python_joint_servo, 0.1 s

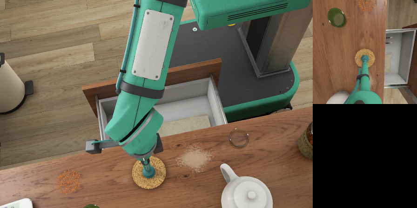R joints -57 41 21 67 -16 60 36, 413 540 196, 0 0 -100, 8 -100 0, 0. Torso joints 446. Camera 393 800 1074, -4 -45 -89, -97 22 -7
arm.servo_j([-0.991, 0.714, 0.372, 1.168, -0.279, 1.042, 0.629])
arm.gripper.move(0.000)
torso.move(0.446)

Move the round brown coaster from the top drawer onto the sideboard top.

arm.servo_j([-0.990, 0.713, 0.371, 1.168, -0.280, 1.043, 0.628])
arm.gripper.move(0.040)
